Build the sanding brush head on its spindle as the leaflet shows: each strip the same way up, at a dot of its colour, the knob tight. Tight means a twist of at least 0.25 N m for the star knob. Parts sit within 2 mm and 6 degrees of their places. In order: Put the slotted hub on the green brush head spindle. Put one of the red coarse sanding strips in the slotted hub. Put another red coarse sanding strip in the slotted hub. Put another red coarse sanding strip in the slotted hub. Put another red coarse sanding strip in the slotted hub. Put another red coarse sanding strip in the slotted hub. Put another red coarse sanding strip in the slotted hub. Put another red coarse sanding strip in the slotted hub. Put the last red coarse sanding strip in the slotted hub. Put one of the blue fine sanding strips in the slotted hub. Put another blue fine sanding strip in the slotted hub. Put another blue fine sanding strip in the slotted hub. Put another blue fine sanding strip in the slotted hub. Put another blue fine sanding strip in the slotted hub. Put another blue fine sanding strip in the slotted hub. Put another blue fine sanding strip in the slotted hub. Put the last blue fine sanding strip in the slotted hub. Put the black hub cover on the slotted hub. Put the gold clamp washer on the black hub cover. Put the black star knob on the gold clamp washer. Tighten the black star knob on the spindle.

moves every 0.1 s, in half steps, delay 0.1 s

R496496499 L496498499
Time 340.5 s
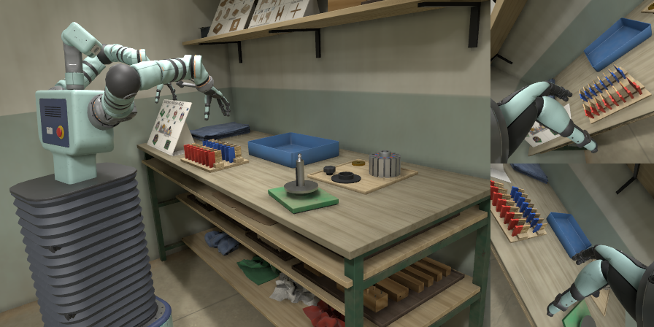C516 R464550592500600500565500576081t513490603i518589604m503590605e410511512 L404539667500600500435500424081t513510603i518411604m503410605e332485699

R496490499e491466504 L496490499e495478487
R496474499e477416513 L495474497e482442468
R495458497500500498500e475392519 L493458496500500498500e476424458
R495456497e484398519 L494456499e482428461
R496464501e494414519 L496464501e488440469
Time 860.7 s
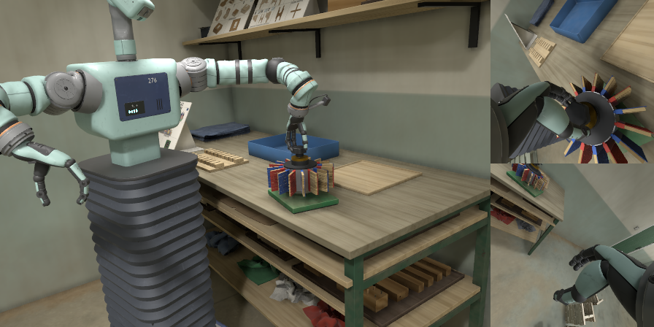C516 R407557412500600500600500503052t513507605i517572605m504572605e323515450 L532575548517597480561474425051t513493605i517430606m503429606e521515607

L496498500500402500500
L496498498500402500500m500501500
L498496498498402500500
L498496498498402500500
L500498498500402502500
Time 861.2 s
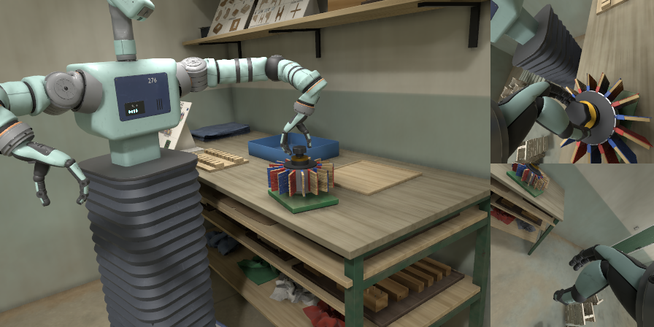C516 R407557412500600500600500503052t513507605i517572605m504572605e323515450 L531575547526596499596474498052t513493605i517429606m504429606e521513612

L500498498500400502500
L500498498498402500500
L502498500498402500500
L502498500500402500500
L502496500500400500500
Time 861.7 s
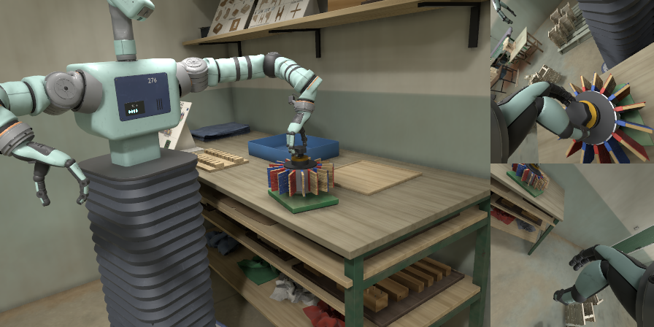C516 R407557412500600500600500503052t513507605i517572605m504572605e323515450 L531575547516597521557474578052t513493605i517429606m503429606e518510622

L502496500498400500500
L504498500498400500500
L504498502498400502500e494478504
L502496502498400502500
L502496502500400500500
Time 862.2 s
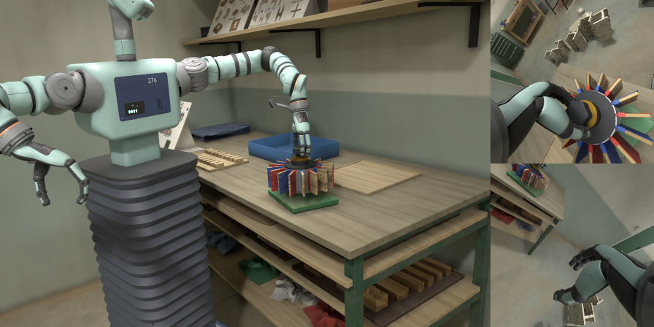C516 R407557412500600500600500503052t513507605i517572605m504572605e324515450 L532575547492597524468474591052t513493605i517429606m503429606e516504626

L504498504500404500500
L504498504498428500500
L500496502500456500500
L500498502500478500500
L500498502500492500500
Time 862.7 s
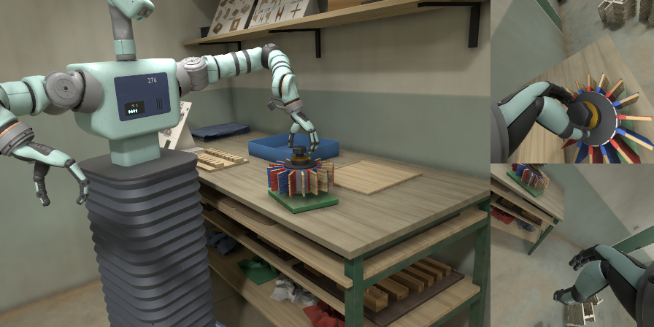C516 R407557412500600500600500503052t513507605i517572605m504572605e324515450 L532575547477597512415474546052t513493605i517429606m503429606e517503624

hold
hold
L498496502500502500500t500498500i500501500m500503500
L498498502500506500500t500496500i500504500m500505500
L498498502500510500500m500505500
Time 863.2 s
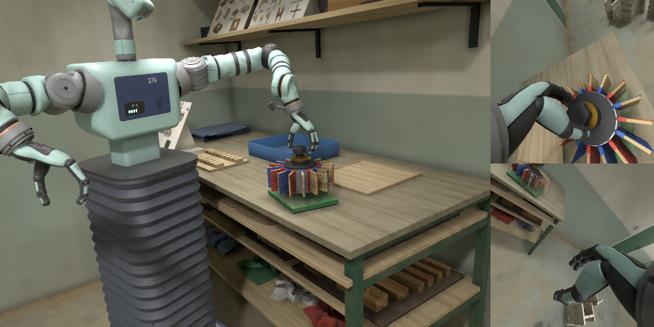C516 R407557412500600500600500503052t513507605i517572605m504572605e324515450 L532575547477597511414474544050t513492605i517429606m503430606e517503623

L500498502500514500500t500497500i500504500m500506500
L498498502500530500500t500496500i500505500m500506500
L498498500500550500500t500501500i500505500m500506500
L496498500500572500500i500505500m500501500
L494496500498588500500t500496499i500503499m500502499
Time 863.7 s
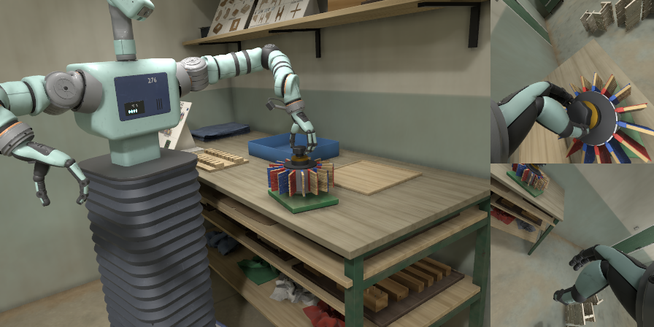C516 R407557412500600500600500503052t513507605i517572605m504572605e324515450 L532575546482597519432474569041t513490605i517435606m503437606e517503625

L494498502498596500500t500487498i500507498m500504498
L492498502500598500500t501480497i500512498m500507498
L492496504500600498500i500513498
L494498504500600498500t501481496i500515497m501509498
L494498504500598500500
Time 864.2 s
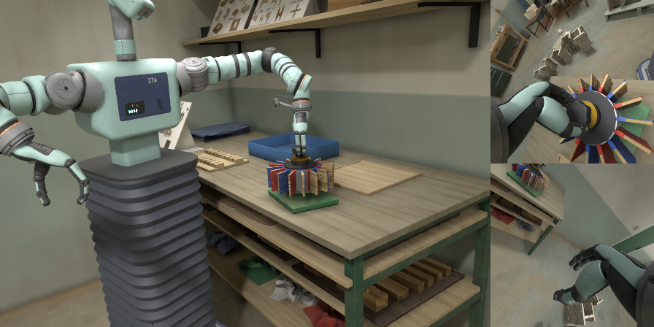C516 R407557412500600500600500503052t513507605i517572605m504572605e323515450 L532575546507597525523475594037t513487605i517436605m503437605e517507625

L494498506500598500500
L496498508500600498500e511512462
L496498510502598498500e511514458
L498498510502598498500e509516460
L500498510500598498500
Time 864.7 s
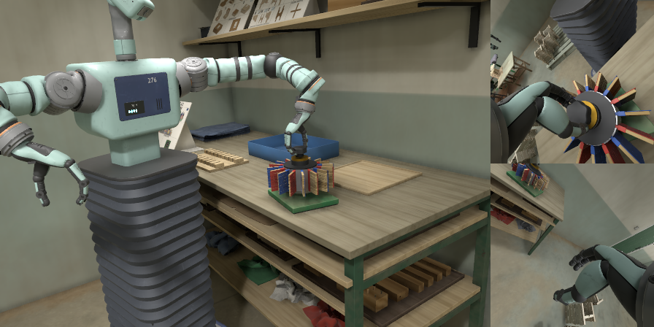C516 R407557412500600501600500503052t513507605i517572605m504572605e323515450 L531575547523597511586475545037t513487604i518436605m503438605e519511618

L502498510500598498500
L502498510502598498500
L504498510502598496500
L506498508500596496500
L506498508500596498500
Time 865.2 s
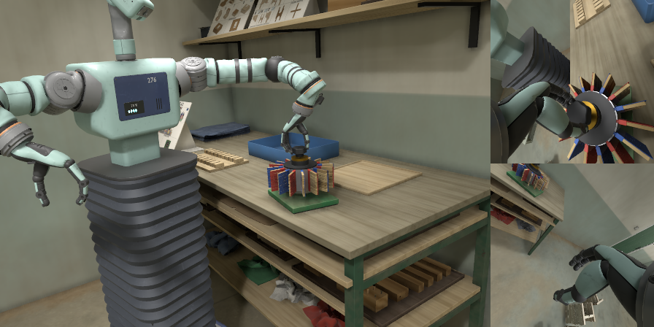C516 R407557412500600501600500503052t513507605i517572605m504572605e323515450 L531575547522597488586474456037t512487604i518436605m503438605e521514609

L508498508500598498500
L508498506500598496500
L508498504498596496500
L510498502498598498500
L508498502498594498500
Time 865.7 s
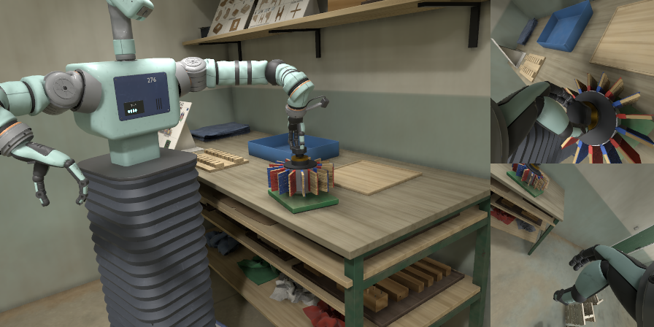C516 R407557412500600500600499503052t513507605i517572605m504572605e324515450 L531575548503597474516474405037t512487604i518436605m503438605e521517607

L506498500498570498500
L506498500498542498500
L504496500498520498500
hold
Lt504480497i500513498
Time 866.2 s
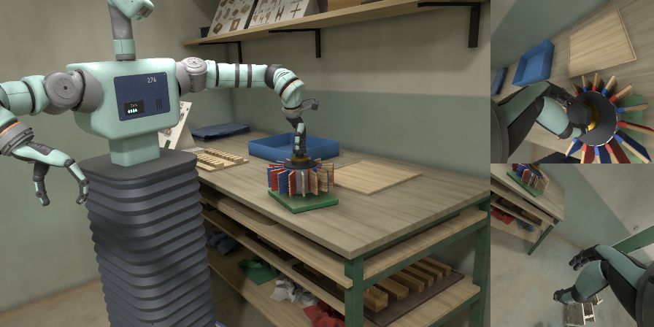C516 R407557412500600500600500503052t513507605i517572605m504572605e324515450 L532575548491597476469474408037t512488604i518437605m503438605e521521609

hold
L500498502500500500500
hold
hold
hold
L502498500496494498500t503483497i499511498m500506498
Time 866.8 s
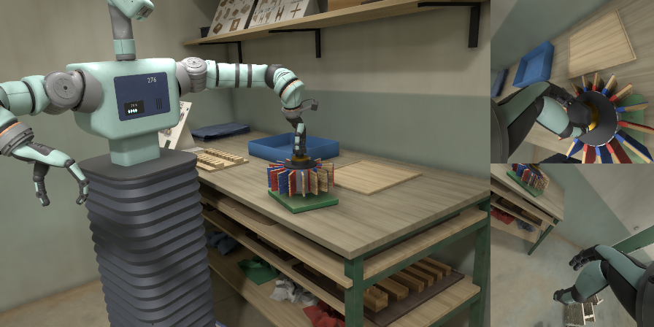C516 R407557412500600500600500503052t513507605i517572605m504572605e324515450 L532575548491597477469475408037t513488605i518437605m503438605e521521609

L504498500496488498500t501493499i500505499m500503499
L502498500498478500500t500501500i500499500m500499500
L500498500498462500500t501501500
L498498500498434500500t502501500i500498500m500498500
L496498502498410500500t501502500i500498500m500498500
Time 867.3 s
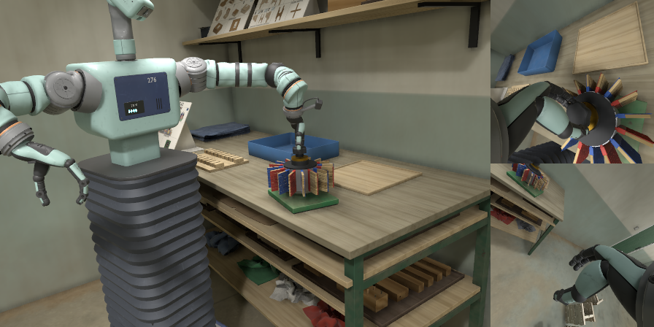C516 R407557412500600500600500503052t513507605i517572605m504572605e324515450 L532576548499597474498474403042t512490605i518435605m503436605e521518607

L494496502498400500500t501504500i500495500m500496500
L492496500500398500500i500494500m500493500
L494496500500398500500t500502500m501493500
L496496500500400500500m501496500
L496496500500400500500m500499500
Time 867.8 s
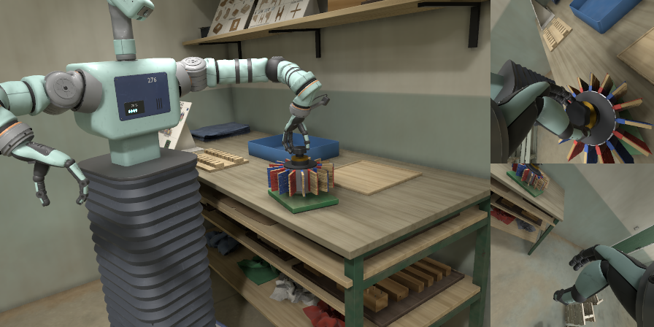C516 R407557412500600500600500503052t513507605i517572605m504572605e323515450 L531575547522596485579474445052t513493605i518429605m504428606e521514607

L498498500498400500500m500501500
L498498498498400500500
L498498498498402502500
L500498498498402502500
L500496498500400500500
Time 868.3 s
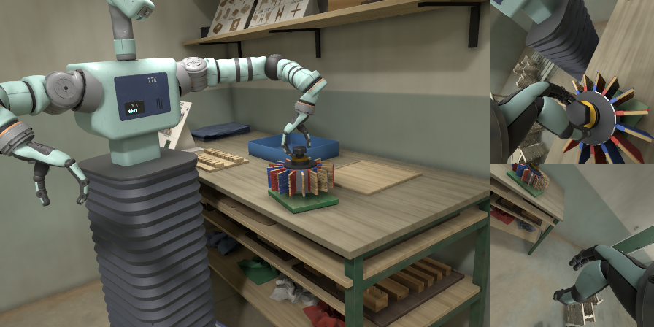C516 R407557412500600500600500503052t513507605i517572605m504572605e323515450 L531576547525597506593474525052t513493605i518429605m504428606e520513614

L500498498500400500500
L502498498498400500500
L502498500498400500500
L502496500498400502500
L502496500498400502500
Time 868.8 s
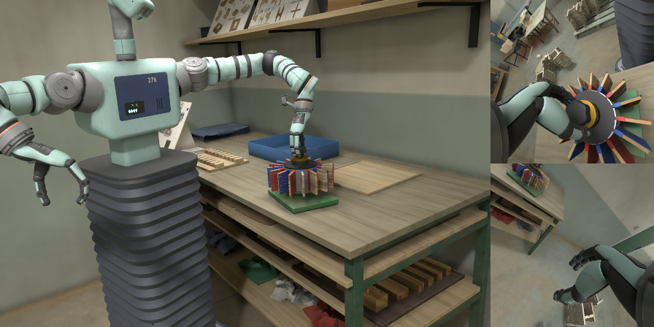C516 R407557412500600500600500503052t513507605i517572605m504572605e323515450 L532576547509597525532474591052t513493605i518429605m504428606e518509623

L502498500500400500500
L504498500500400500500
L504496502498404500500
L502498502498426500500e500488494
L502496502498454500500
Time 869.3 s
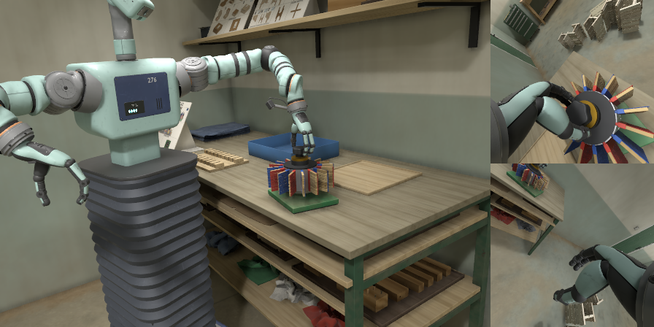C516 R407557412500600500600500503052t513507605i517572605m504572605e324515450 L532575546485597520443475578052t513493605i518429605m504428606e516504626

L500496502500478500500
hold
hold
L498498502500502502500t500497500i500502500m500503500
L498498502500504502500t500495500i500505500m500505500
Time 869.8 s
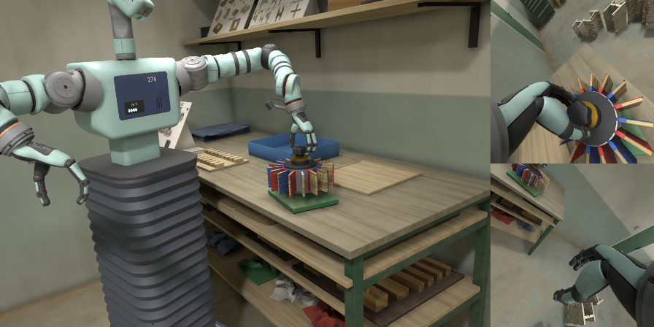C516 R407557412500600500600500503052t513507605i517572605m504572605e324515450 L532575546483597519436475572052t513493605i518429605m504428606e517503625

L498498502500508500500m500505500
L498498502500514498500t500496500i500505500m500505500
L498498502500532500500t500501500i500505500m500506500
L498498502500550500500t500501500i500505500m500506500
L496498502500570500500t500500499i500501500m500501500
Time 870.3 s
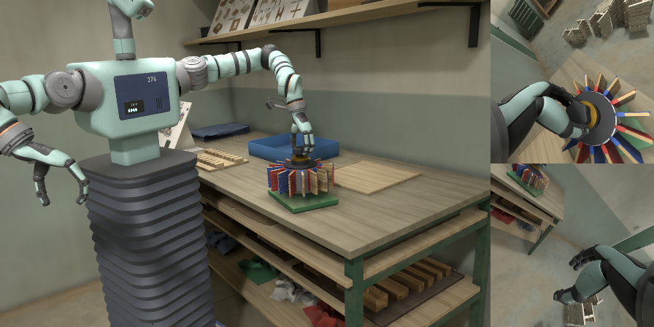C516 R407557412500600500600500503052t513507605i517572605m504572605e324515450 L532575546488597523456474586042t513490605i518435606m503436606e516504626

L494498502500588500500t500492499i500504499m500502499
L492498504500596500500t501485498i499509498m500504498
L492498506500598500500t501480497i499513498m500506498
L494496506500598500500t501484498i500512498
L496498506500598500500i500513498m501507498
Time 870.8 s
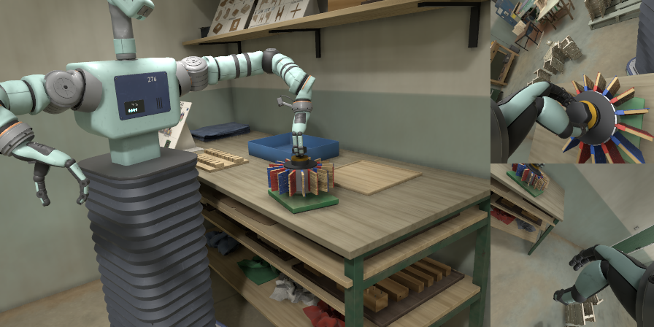C516 R407557412500600500600500503052t513507605i517572605m504572605e323515450 L531576547508597524531474592038t513486604i517435605m503436605e517507625

L496498506500598498500
L496498508500598498500t501484497
L498498508500598500500e509512462
L500498508500598500500e509508456
L500498510500596498500
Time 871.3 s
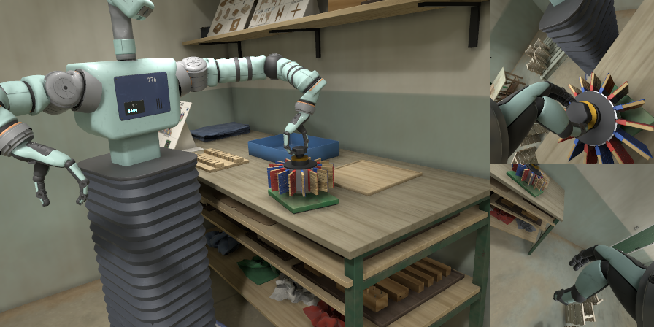C516 R407557412500600500600500503052t513507605i517572605m504572605e323515450 L531576547525597504595475520038t512487604i518436605m503436605e520513614

L502498510500596498500
L502498508502598498500
L504498508500596498500
L506498508500596498500
L506498506500596498500
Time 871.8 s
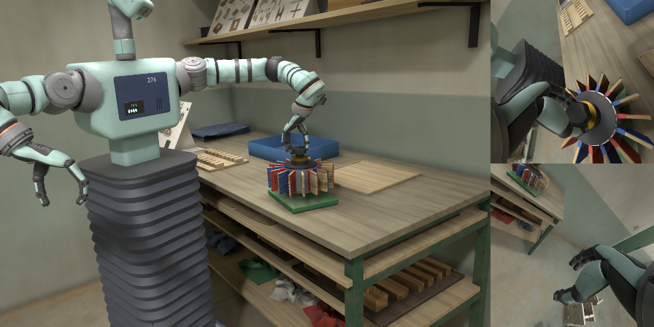C516 R407557412500600500600500503052t513507605i517572605m504572605e323515450 L531576547520597484578474443038t512487604i518436605m503436605e521515608

L506498506500596498500
L508498504500596498500
L508498504500596498500
L508498502498596498500
L506498500498596498500t503483497
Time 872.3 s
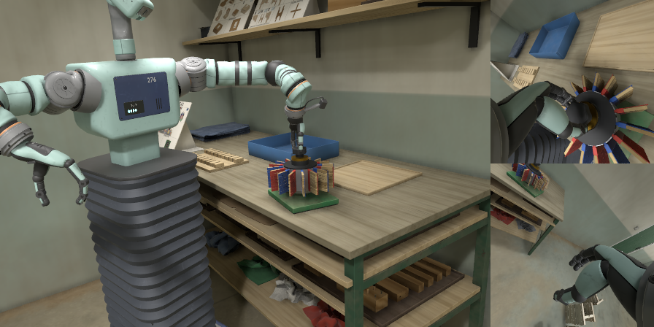C516 R407557412500600500600500503052t513507605i517572605m504572605e324515450 L532576548500597474500474403038t511487604i518436605m503436605e521518607

L506498500498592498500
L506498500498570500500
L504498500498542500500
L502498500498520498500
hold
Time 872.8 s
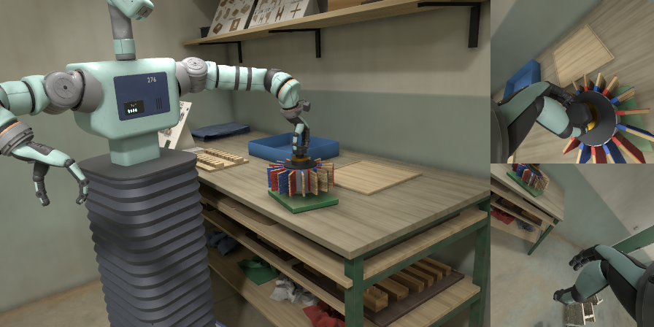C516 R407557412500600500600500503052t513507605i517572605m504572605e324515450 L532576548484597480442474423038t512487604i518436605m504437605e520525612

hold
L500498502500500500500t504482497m500505499
hold
hold
hold
L502498502498494500500t503484497i500510498
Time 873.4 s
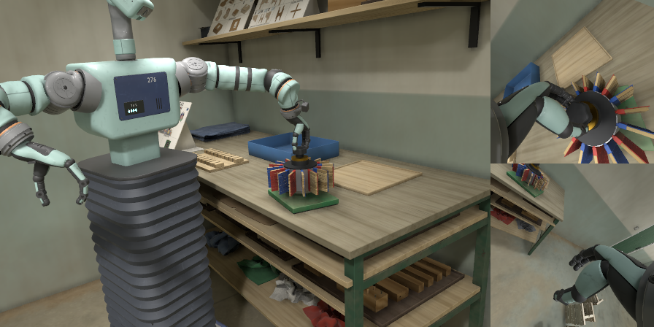C516 R407557412500600500600500503052t513507605i517572605m504572605e324515450 L532576548484597481440475424038t513487604i518436605m503437605e520526612

L502498500496488502500t501493499i500504499m500502499
L502496502498478502500t500501500i500499500m500499500
L500496502498462500500i500499500m500499500
L498498502498434500500t501501500i500498500m500498500
L496498504498410500500t501502500i500498500m500498500
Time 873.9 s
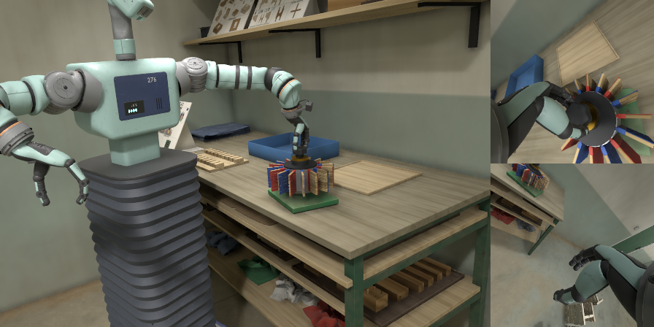C516 R407557412500600500600500503052t513507605i517572605m504572605e324515450 L532576547488597477453474416041t511489604i518435605m503436605e520523611

L494496504500402500500t501504500i500495500m500495500
L492496504500400502500t501504500i500495500m500494500
L494498502500400502500t501502500
L496498502500400500500m500498500
L496496500500400500500
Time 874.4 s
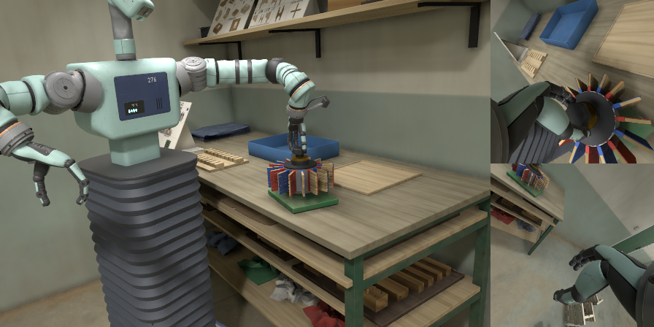C516 R407557412500600500600500503052t513507605i517572605m504572605e323515450 L532576548513597477547474416051t513493604i518429605m503429605e521515606

L496496500498400500500
L496498500498402500500
L496498498500402502500
L498496498500402502500
L498498498500402500500
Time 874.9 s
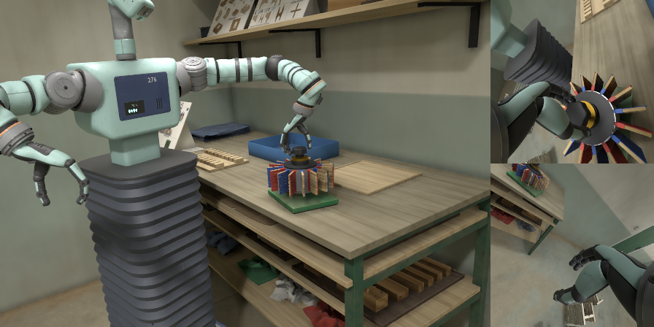C516 R407557412500600500600500503052t513507605i517572605m504572605e323515450 L531576547526597497596474491051t513493604i518429605m503429605e521513612

L500498498500402500500
L500498498498402500500
L500496498498402500500
L502496500498400500500
L502498500498400500500
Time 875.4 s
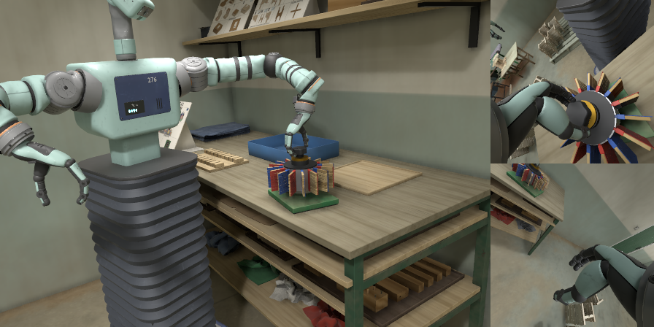C516 R407557412500600500600500503052t513507605i517572605m504572605e323515450 L531576547519596518569474567051t513493604i518429605m503429605e519510620

L502498498498402502500
L502496498498402502500
L502498502500400500500
L502498502500400500500
L504496502498404500500
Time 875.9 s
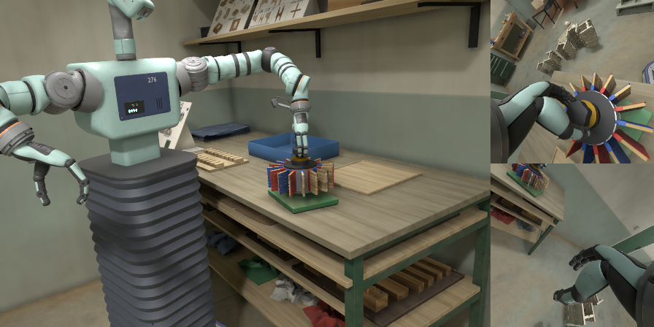C516 R407557412500600500600500503052t513507605i517572605m504572605e324515450 L532576547496597526485474595051t513493604i518429605m503429605e517505626

L504496502498426500500
L502498502500454500500e502492492
L500498502500478500500
hold
hold
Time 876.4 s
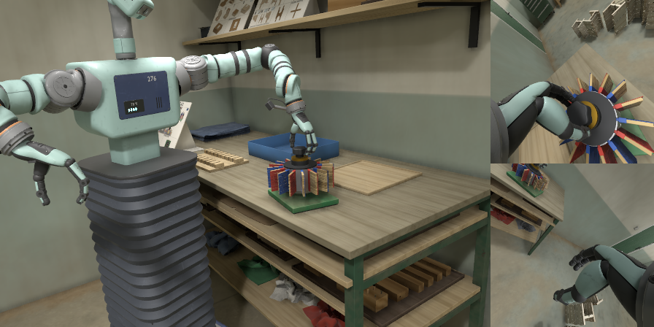C516 R407557412500600500600500503052t513507605i517572605m504572605e324515450 L532576546483597519434475571051t513493604i518429605m503429605e517503625

hold
L498496502500502500500t500496500i500503500m500503500
L498498502500504500500t500491500i500509500m500508500
L498498502500508500500t500487500i500512500m500512500
L498498502500516500500t500495500i500502500m500501500
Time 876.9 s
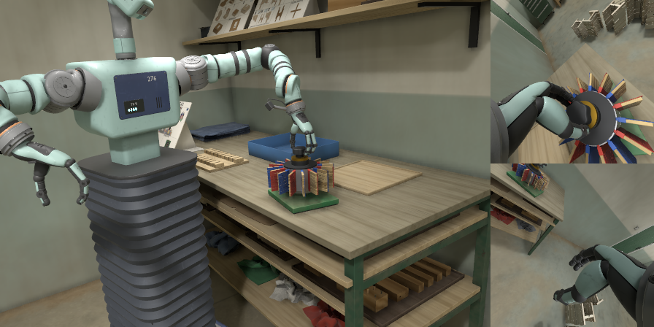C516 R407557412500600500600500503052t513507605i517572605m504572605e324515450 L532576546483597519436475573042t513489605i518434605m503434605e517503625

L498498500500532500500t500486498i499506499m500501499
L498498500500550500500t501474494i499514497m501504498
L496498502500572502500t501475494
L496498502500592500500t501473492i500516496m501506498
L496498500500602500500t501471491i500519495m500507498
